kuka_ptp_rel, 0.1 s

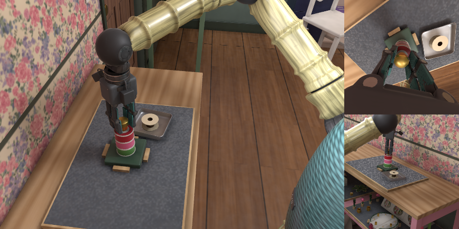R joints 130 25 66 98 -55 -81 -86, 701 -1 156, 0 1 -100, -53 -85 -1, 32. Torso joints 416. Camera 380 549 730, 23 -72 -66, -95 -32 2

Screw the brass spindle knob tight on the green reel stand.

PTP_REL {A1 1.55, A2 -0.70, A3 -2.15, A4 -0.05, A5 1.81, A6 1.41, A7 10.27}
GRIP(24.3)
